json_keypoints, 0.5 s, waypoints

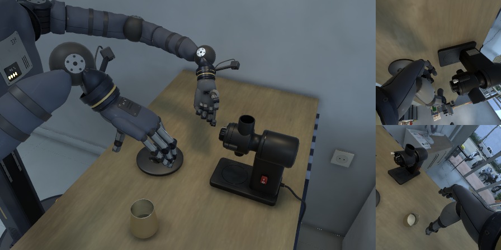R 569 -253 286, 0 0 -100, 100 0 0, 96, tips 15 -12 123, 21 106 124, 4 106 125, -13 107 122, -28 104 102. L 697 54 168, 26 -97 -2, 4 -1 100, 25, tips 16 -19 107, 16 -74 108, 6 -44 74, -10 -40 66, -21 -39 59. Base. Camera 730 -697 717, -12 78 -61, 99 17 1
{"right": {"points": [569.1, -253.2, 406.1, 511.0, -253.1, 286.2, 627.0, -253.1, 286.1], "thumb": [14.9, -12.1, 123.1], "index": [21.1, 105.7, 124.2], "middle": [4.0, 106.3, 125.3], "ring": [-12.5, 106.7, 121.6], "little": [-28.1, 104.4, 102.2]}, "left": {"points": [666.0, 169.9, 170.7, 698.1, 53.7, 190.1, 696.2, 54.4, 145.3], "thumb": [16.0, -19.1, 106.6], "index": [16.4, -74.2, 107.9], "middle": [6.3, -43.6, 74.4], "ring": [-10.1, -40.1, 65.9], "little": [-21.2, -39.5, 59.4]}, "base": [0.0, 0.0, 0.000]}

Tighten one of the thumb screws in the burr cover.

{"right": {"points": [568.2, -252.3, 406.9, 510.2, -252.3, 286.9, 626.2, -252.2, 286.9]}, "left": {"points": [665.9, 171.6, 171.8, 697.9, 55.4, 191.4, 696.0, 56.1, 146.3], "index": [16.3, -74.2, 107.9], "middle": [6.3, -43.7, 74.5], "ring": [-10.0, -40.1, 64.3], "little": [-21.8, -39.5, 58.8]}, "base": [-0.2, 0.0, 0.000]}
